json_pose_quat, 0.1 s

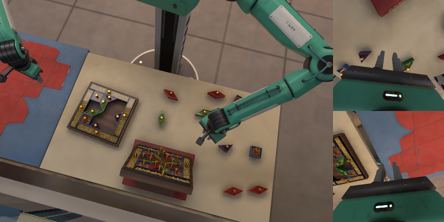R 531 -405 153, 0 0 -100, -8 -100 0, 24. L 475 377 86, 0 0 -100, -56 -83 0, 24. Base. Camera 806 247 1139, -33 -7 -94, -35 93 5
{"right": {"position": [0.531, -0.405, 0.153], "rotation": [0.002, -0.999, 0.039, -0.001], "gripper": 0.024}, "left": {"position": [0.475, 0.377, 0.086], "rotation": [0.001, 0.956, -0.294, 0.003], "gripper": 0.024}, "base": [0.000, 0.000, 0.000]}

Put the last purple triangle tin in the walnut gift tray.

{"right": {"position": [0.531, -0.406, 0.153]}, "left": {"position": [0.477, 0.430, 0.085], "rotation": [-0.004, 0.948, -0.318, 0.001]}}
